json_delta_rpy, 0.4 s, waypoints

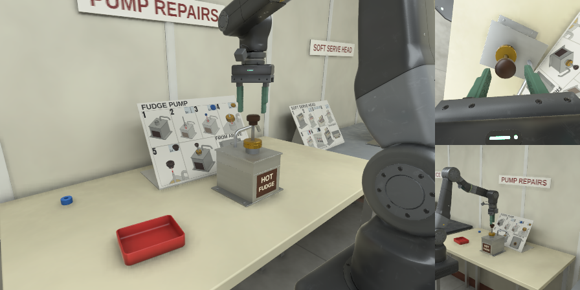R 515 -84 263, 0 0 -100, 84 54 0, 58. Base. Camera -54 421 373, 80 -54 -28, -56 -83 -1

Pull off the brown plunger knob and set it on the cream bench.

{"arm": {"position": {"x": -1.9, "y": -3.6, "z": -31.5}}, "base": {"forward": 0.1, "left": 0.0, "turn_left": 0.0}}
